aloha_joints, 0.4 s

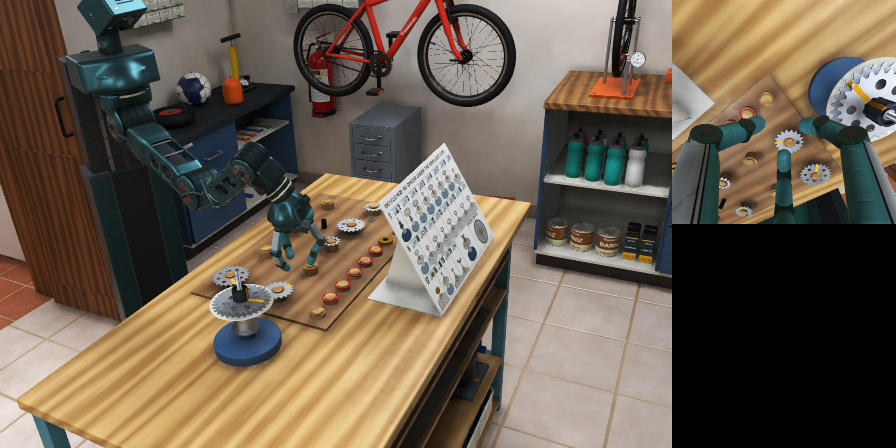R joints -8 67 59 25 -93 147, 679 134 172, -1 0 -100, -64 -77 1, 45, tips 0 -34 152, 25 14 152, -25 15 152. Torso joints 590. Base. Camera 1751 -421 849, -76 47 -45, 56 83 -7
[-0.144, 1.161, 1.026, 0.444, -1.631, 2.562, 0.30, 0.000, -0.034, 0.152, 0.025, 0.014, 0.152, -0.025, 0.015, 0.152, 0.590, 0.000, 0.000, 0.000]

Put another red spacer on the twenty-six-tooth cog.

[-0.296, 1.031, 1.043, 0.288, -1.437, 2.747, 0.33, 0.000, -0.033, 0.153, 0.028, 0.017, 0.153, -0.028, 0.016, 0.153, 0.590, 0.000, 0.000, 0.000]
